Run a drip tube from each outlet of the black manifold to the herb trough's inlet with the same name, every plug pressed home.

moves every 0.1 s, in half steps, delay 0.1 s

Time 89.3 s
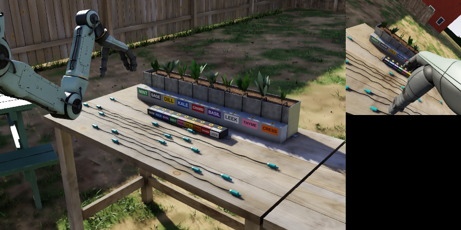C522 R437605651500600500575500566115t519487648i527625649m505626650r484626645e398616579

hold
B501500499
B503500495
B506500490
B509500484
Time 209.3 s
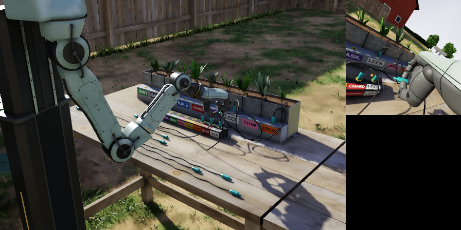C522 R545650628532594511588466533000t522541628i525566631m508554575r486552567e443656571

R440490577465434464500
R443496578465436459500t505520490
R446500577465438457500
R448506576465442457500
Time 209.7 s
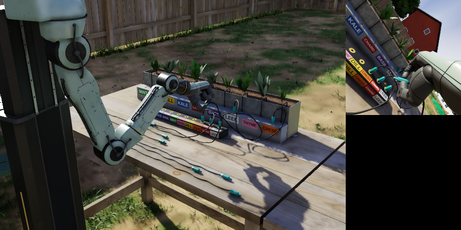C522 R533647645555583507548462579000t522541628i525566631m508554575r486552567e436658570

R451508575468444456500
R455514574470446457500
R462524572470450457500
R472532569473454460500
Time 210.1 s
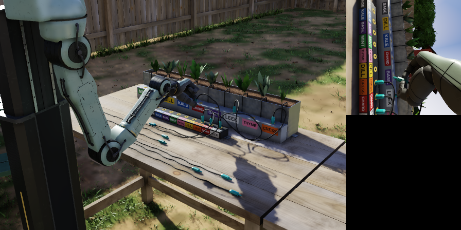C522 R523648661576563516499477597000t522541628i525566631m508554575r486552567e431659570

R490544558480464470500
R506552542487476481500
R516554522494488492500
R516546509499496497500
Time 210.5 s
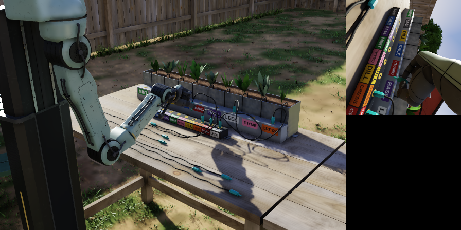C522 R522657673583549526473494596000t523541628i525566631m508554575r486552567e430659571

R510532503
R502518501t505518492i504482488
R501508498t504513494i503486491m500500499r500501499
Rt504509497i502490494
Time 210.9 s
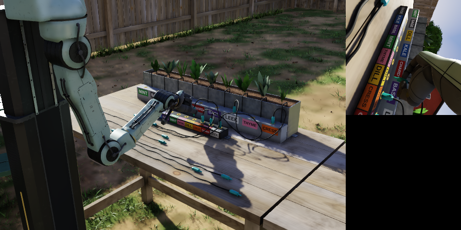C522 R523663674583549527472494596000t523541628i525566631m508554575r486552567e430659571

Rt503508497
Rr500500501
Rm500500501
hold
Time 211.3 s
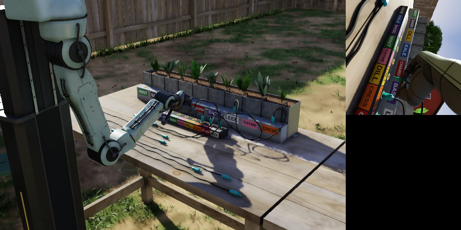C522 R524663673583549527472494596001t524540628i525566631m508554574r486553567e430659571

hold
hold
R499510502492500487500
R497520503485500476500
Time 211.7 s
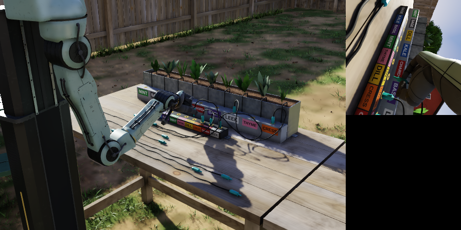C522 R524663674584548526472495596001t524540628i525566631m508554575r486553567e430659571

R496520501491500482500
R498516499497500495500
R501512498
R500510500
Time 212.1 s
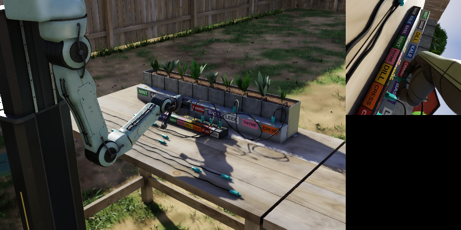C522 R523667674588541524472504596001t524540628i525566631m508554575r486553567e428659570

hold
Rt502510496i502490493r500499500
Rt502512495i503488492
Rt502514494i503486491
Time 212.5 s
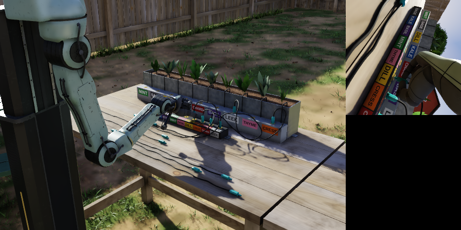C522 R523667674588541524472504596001t524540628i525566631m508554575r486552567e428659570

Rt502516493i502483488
Rt503520490i501478483
Rt505524486i504476481
R501504498
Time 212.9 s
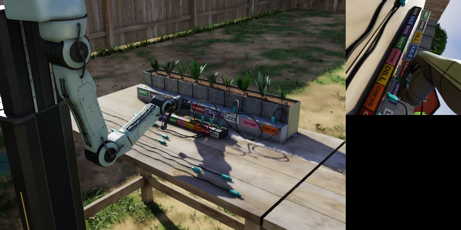C522 R523667674588541524472504596000t523541628i525566631m508554575r486552567e428659570

R501514498503500499500t505522489i505478485
R501526498506500500500t505521490i505479486
R499534497t505523488i505477484
R498540499t505525486i506475481
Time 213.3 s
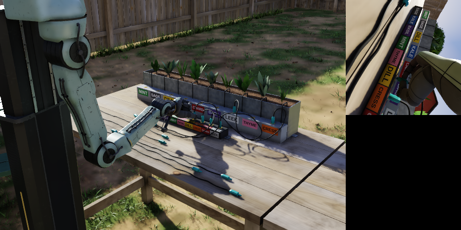C522 R524669674588540525472501596000t523541628i525566631m508554575r486552567e427660569

R500548500t504526485i506475482
R500546500
R500544500t505525485
hold
